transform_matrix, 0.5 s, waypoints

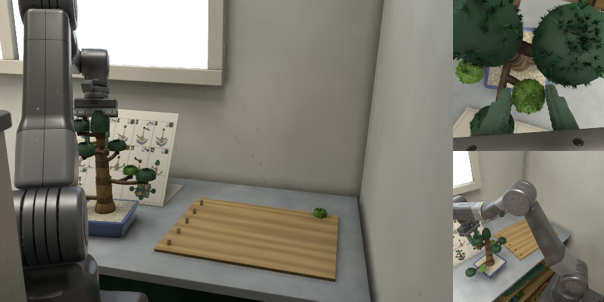R 589 113 224, -32 -6 -94, -18 98 0, 39. Base. Camera -518 -308 555, 95 5 -29, 6 -100 2
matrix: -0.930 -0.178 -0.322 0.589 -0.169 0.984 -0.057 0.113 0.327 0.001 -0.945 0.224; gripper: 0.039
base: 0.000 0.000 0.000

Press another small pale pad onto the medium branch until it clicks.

matrix: -0.930 -0.179 -0.321 0.590 -0.170 0.984 -0.055 0.113 0.326 0.003 -0.945 0.215; gripper: 0.031
